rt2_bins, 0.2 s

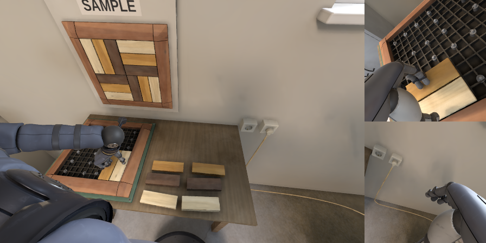R 381 -361 386, 0 0 -100, 100 0 0, 96, tips 15 -12 123, 21 106 124, 4 106 125, -13 107 122, -28 104 102. L 291 427 57, 6 -18 -98, 32 -93 19, 52, tips 14 -13 124, 24 -79 125, 6 -80 125, -10 -41 65, -22 -40 58. Base. Head 24 47. Camera 123 32 655, 62 28 -73, 41 -91 0

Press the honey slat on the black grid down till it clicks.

0 128 128 128 128 128 128 0 128 128 128 128 128 128 128 128 128 128 128 128 128 128 128 128 128 119 128 128 128 114 128 128 128 128 128 128 128 128 128 128 129 129 127 129 128 128 128 128 128 128
